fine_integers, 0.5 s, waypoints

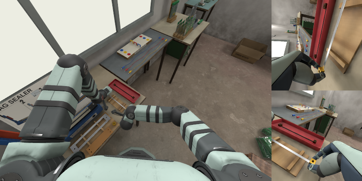R 427 89 44, 30 41 -86, 81 -58 1, 4, tips 13 27 104, 13 49 105, 6 38 53, -8 35 48. L 542 254 45, 30 40 -87, -81 58 -1, 2, tips 12 -30 104, 13 -51 105, 6 -38 53, -8 -35 48. Base. Head 4 57. Camera 125 6 758, 54 4 -84, 7 -100 0
42666,8897,4428,-25117,-12916,-6925,351,1264,2720,10400,1331,4861,10497,575,3802,5308,-833,3472,4773,54237,25382,4549,-12145,23587,3060,221,1235,-2950,10409,1306,-5096,10469,554,-3766,5302,-808,-3513,4797,0,0,0,694,9939

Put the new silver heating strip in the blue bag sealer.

42717,8889,5612,-25114,-12915,-6940,0,1384,3981,9953,1556,3603,10030,568,3695,5434,-832,3524,4719,54271,25406,5633,-12142,23602,3068,52,1366,-4243,9976,1489,-3886,10044,552,-3768,5289,-857,-3565,4743,13,-13,-10,688,9935
